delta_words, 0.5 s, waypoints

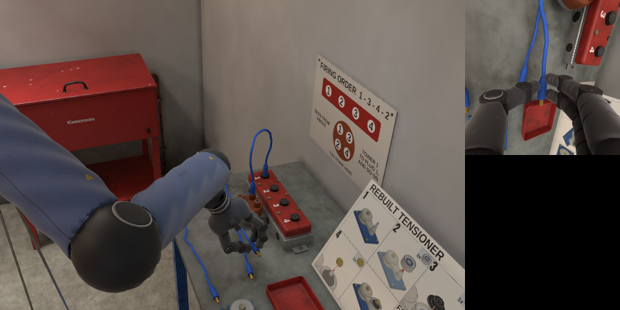R 54 905 976, 44 87 20, 79 -49 37, 7, tips 0 -16 176, 15 13 178, -15 15 178. Base. Camera 1865, 0 54 84, 100 -1 0

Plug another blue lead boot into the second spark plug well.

R right 68 up 42 away 44 tipaway 21 ccw 10 tipright 22 close 7t500513495i500490496m500490496 B500500500
